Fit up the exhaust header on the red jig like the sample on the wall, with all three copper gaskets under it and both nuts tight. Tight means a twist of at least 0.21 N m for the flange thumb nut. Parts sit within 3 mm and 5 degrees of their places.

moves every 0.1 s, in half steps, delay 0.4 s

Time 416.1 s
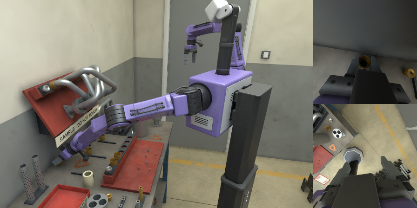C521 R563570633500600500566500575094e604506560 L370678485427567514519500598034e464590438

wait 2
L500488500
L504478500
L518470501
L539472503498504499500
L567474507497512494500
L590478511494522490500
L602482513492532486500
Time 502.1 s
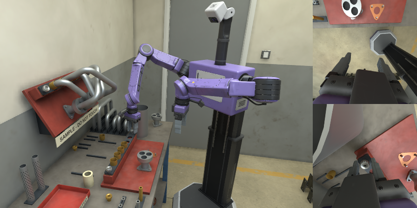C521 R466662541499600500587501451038e483547598 L532624480500600500538500592081e599556431

hold
hold
hold
R503500499500508500500
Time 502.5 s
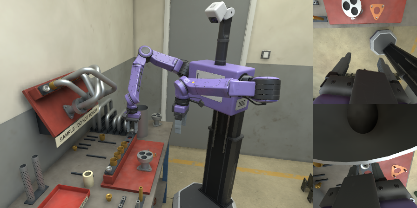C521 R466662541499600500598501481038e482551602 L532624480500600500538500592081e599556431

R503500499500540500500
R503500499498580499500
R503500499498610499500
R503500499498626499500
R503500499498630499500
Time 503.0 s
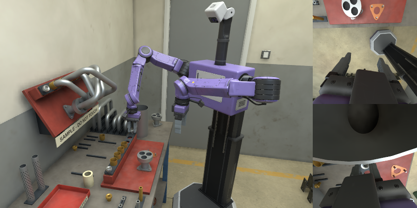C521 R466662541499600500598501481027e482551602 L532624480500600500538500592081e599556431

R503500499499634497500
R502500501499634497500e515470456
R502500501499634497500
R502500501498634499500
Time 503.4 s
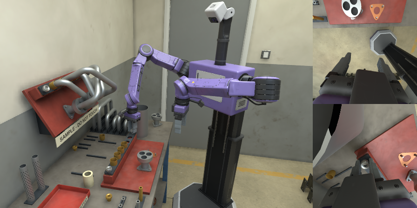C521 R466662541499600499578501437027e483547597 L532624480500600500538500592081e599556431

R502500501498634499500
R502500501498634499500
R502500501498634499500
R502500501498634499500
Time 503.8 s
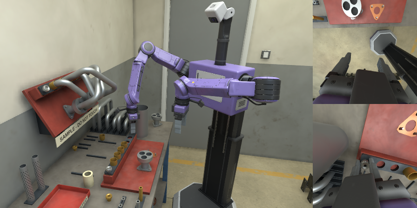C521 R466662541499600500518500402027e486542590 L532624480500600500538500592081e599556431

R500500500498628499500
R502500501500594500500
R501498503500554500500
hold
